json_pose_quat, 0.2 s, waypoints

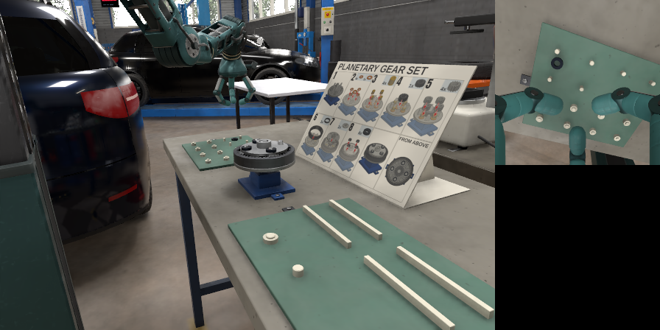R 501 323 131, -1 -1 -100, -35 -94 1, 34, tips 0 -26 136, 22 13 137, -22 13 137. Base. Camera -18 -715 318, 45 83 -32, 87 -49 -5
{"arm": {"position": [0.501, 0.323, 0.131], "rotation": [0.007, 0.984, -0.179, -0.002], "gripper": 0.034, "thumb": [0.000, -0.026, 0.136], "index": [0.022, 0.013, 0.137], "middle": [-0.022, 0.013, 0.137]}, "base": [0.000, 0.000, 0.000]}

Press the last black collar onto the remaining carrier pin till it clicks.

{"arm": {"position": [0.512, 0.356, 0.111], "rotation": [-0.002, 0.987, -0.160, 0.000], "thumb": [0.000, -0.025, 0.137], "middle": [-0.022, 0.012, 0.137]}}
